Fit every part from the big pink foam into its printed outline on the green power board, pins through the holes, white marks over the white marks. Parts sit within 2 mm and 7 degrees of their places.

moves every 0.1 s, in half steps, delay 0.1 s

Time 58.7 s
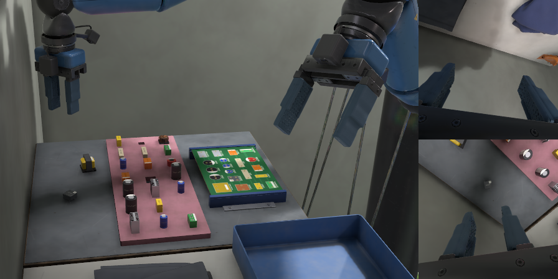C524 R429622553500600500589500454039e498555592 L536579431457573447560480423094e600588509

hold
R500504500 L500506502
R500514500e502520500 L500516502e500516500
R500526502e502536502 L500526500e498530498
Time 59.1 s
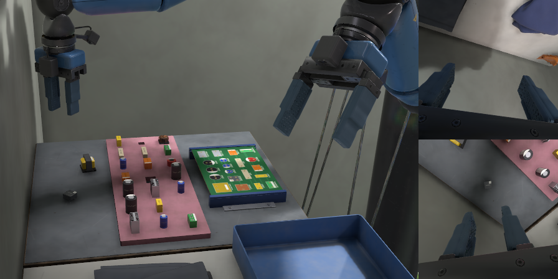C524 R428623553500600500589500454039e498556592 L536581431457573447560480423094e600590509

R500538502e502542500 L500534500e498538498
R500544500e500540500 L500544500e502542502
R500554498e500540498 L500554500e506546506
R500548500e500540498 L500548500e502544504
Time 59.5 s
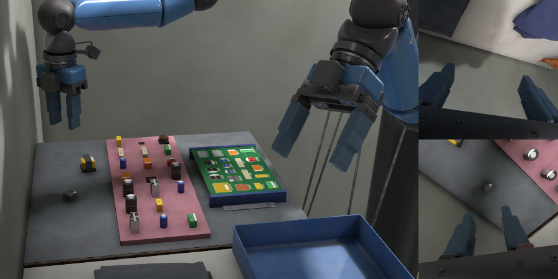C524 R429634553500600500589500454039e498565592 L536591431457573447560480423094e600599510

R500540500e500542500 L502540500e500542500
R500542500e500542500 L502540500e500542500
R500542500e502544500 L500542500e500542500
R500540500e502544500 L500542500e500542502
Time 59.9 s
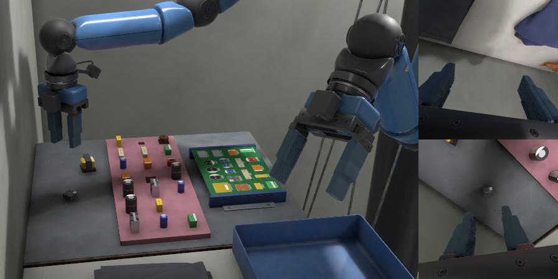C524 R428643553500600500589500454039e498575592 L536601431457573447560480423094e600609510

R502542500e502544500 L500542500e500542502
R502542500e502542500 L500542500e500542502
R500538500e500542500 L500536502e498540500
R500538500e500542500 L502538502e500542500
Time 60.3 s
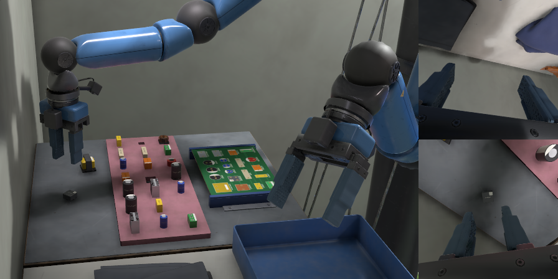C524 R429653553500600500589500454039e498584592 L536610431457573447560480423094e600618510

R500542502e500542500 L502542500e500542500
R500542500e500542500 L500542500e500542500
R500540500e500542500 L500540500e500542500
R500540500e502542500 L500540500e500542500
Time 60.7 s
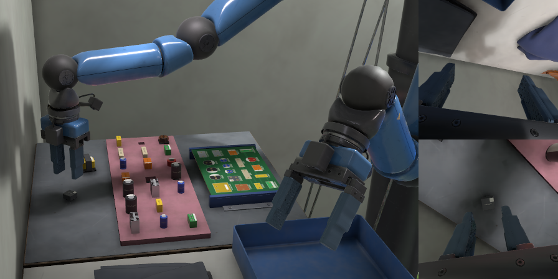C524 R429662553500600500589500454039e498593592 L536620431457573447560480423094e600627510

R500538500e502544500 L500538500e498540500
R500530500e502546500 L500530500e496538496
R500520500e502536500 L500520500e496530496
R500510500
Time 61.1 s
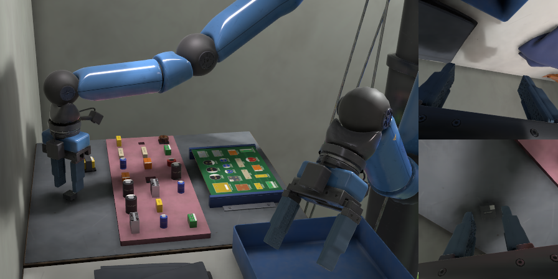C524 R429669553500600500589500454039e498602592 L536627431457573447560480423094e600636509

hold
hold
R502500502
hold
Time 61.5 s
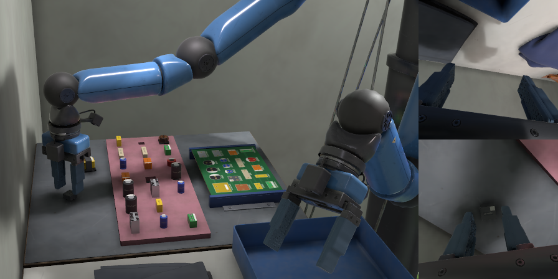C524 R429669553500600500589500454039e498602592 L536627431457573447560480423094e600636509

hold
R500506500500506500500
R500512500500510502500
R500516500500510502500
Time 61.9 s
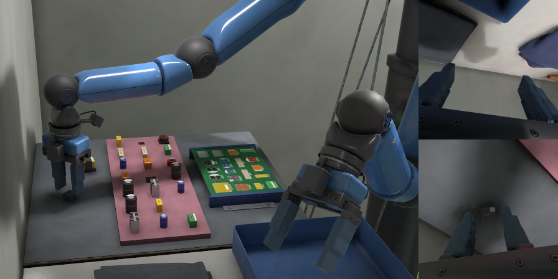C524 R429671553500600500587500451039e498603592 L536627431457573447560480423094e600636509

R500520500
R498514500500502500500
R500510500
hold
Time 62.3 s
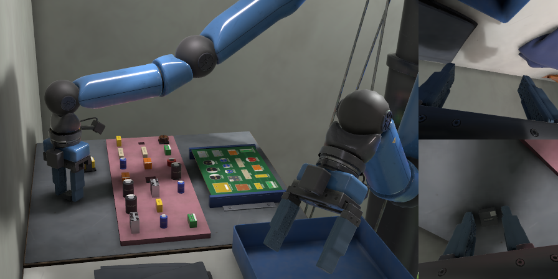C524 R428674553500600500585500448039e497601591 L536627431457573447560480423094e600636509

hold
R500500500500500500479
R500500500
hold
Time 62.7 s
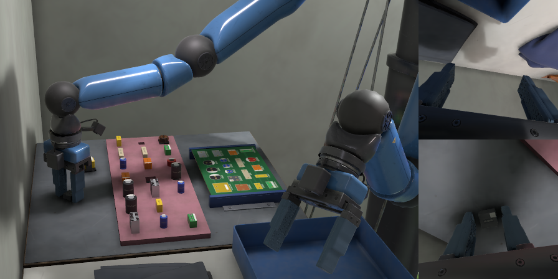C524 R428674553500600500585500448039e497601591 L536627431457573447560480423094e600636509

hold
hold
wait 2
R500500500500500500495
hold
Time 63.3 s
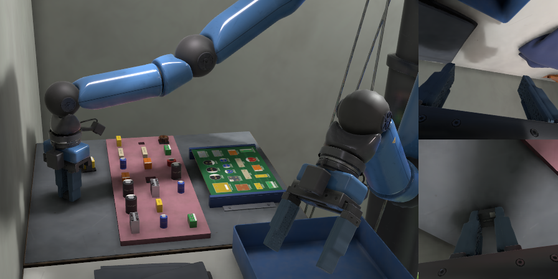C524 R428674553500600500585500448022e497601591 L536627431457573447560480423094e600636509

hold
hold
R500492502e502498502 L502494500
R500480502e502486502 L502482500e500482502
R500466500e502470500 L500466500e500468500
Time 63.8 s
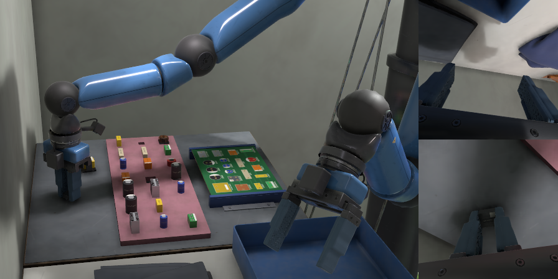C524 R428673553500600500585500448022e497600591 L536626431457573447560480423094e600634509

R502454500e502464500 L500452502e496458498
R502450500e502464502 L502450502e496456498
R502454500e502464502 L502454500e498458498
R500460500e500462500 L500460500e500460500
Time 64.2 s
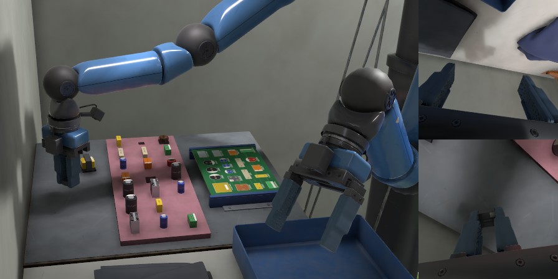C524 R428663553500600500585500448022e498592591 L536616431457573447560480423094e599625508

R500462500e500462500 L500462500e500462502
R500462500e500462500 L500464500e500462502
R500462500e500462500 L500462500e500462502
R500464500e500462500 L500464500e502462502
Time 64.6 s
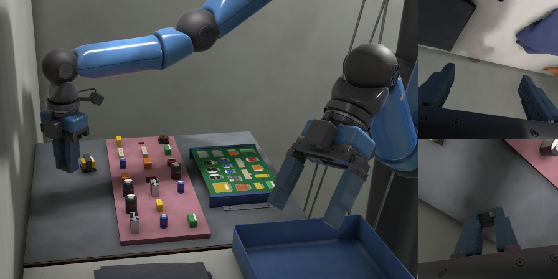C524 R428654553500600500585500448022e498583591 L536607431457573447560480423094e599616508

R500462500e500462500 L500462500e500462502
R500466502e500462500 L500468500e502464504
R500480502e498464500 L500480500e506470508
hold
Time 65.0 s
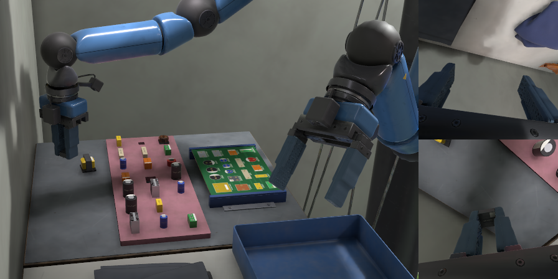C524 R428647553500600500585500448022e497574591 L536600431457573447560480423094e600609509

hold
L500498500
R500498498 L500496500
hold
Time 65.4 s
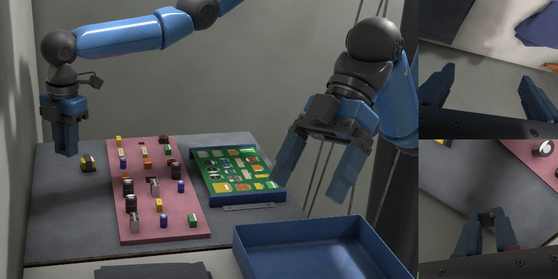C524 R428647553500600500585500448022e497574591 L536600431457573447560480423094e600608509

R506502502500504500500
R518514505500512500500
R538534507500526500500
R562552512500544500500
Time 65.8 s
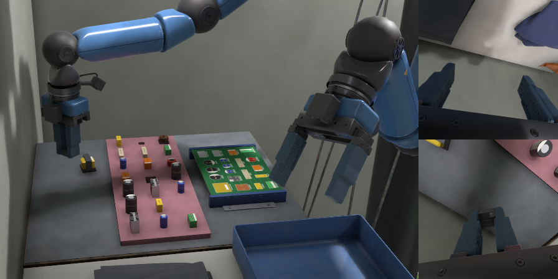C524 R431649553500600500582500442022e501580593 L536600431457573447560480423094e600608509

R583552515500560500500
R597534520500572500500
R605516522500578500500
R615506523498584500500
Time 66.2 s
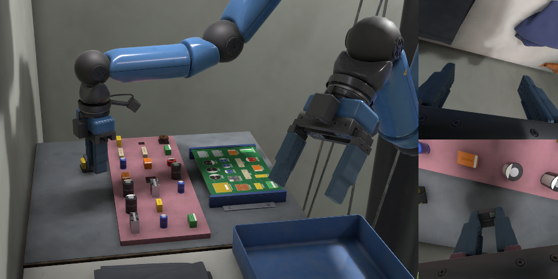C524 R450659557500600500545500411022e521601601 L536600431457573447560480423094e600608509

R625502525498592500500
R629500525500596498500
R629498525500596498500
R629500525500596498500
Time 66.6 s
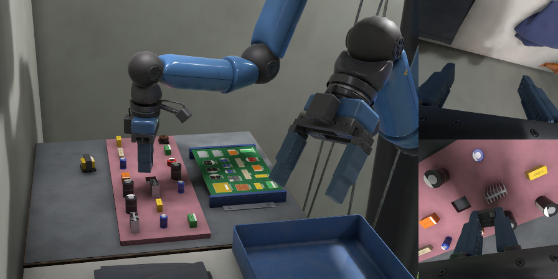C524 R478659563499600500477500403022e544613612 L536599431457573447560480423094e600608509

R629500525500596498500
R625500525500594498500
R619504523500590500500
R599516518498576500500
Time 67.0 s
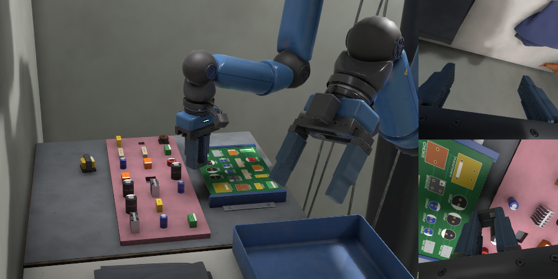C524 R506659568499600500418500442022e562617627 L536599431457573447560480423094e600608509

R575526515498558498500
R550526510500538498500
R526522503500520500500
R510512500500508500500
